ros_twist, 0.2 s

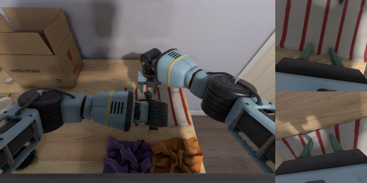R 620 -58 788, 0 -1 -100, -1 -100 1, 56. L 448 -59 791, 38 -1 -93, -1 -100 1, 56. Base. Head 0 52. Camera 171 0 1344, 62 0 -78, 0 -100 0

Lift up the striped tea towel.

right_twist: {linear: {x: 0.001, y: -0.003, z: -0.014}, angular: {x: 0.00, y: 0.00, z: 0.00}}
right_gripper: {position: 0.056}
left_twist: {linear: {x: 0.002, y: 0.002, z: -0.017}, angular: {x: 0.00, y: 0.00, z: 0.00}}
left_gripper: {position: 0.056}
cmd_vel: {linear: {x: 0.000, y: 0.000}, angular: {z: 0.00}}
head: {pan: 0.00, tilt: 0.00}
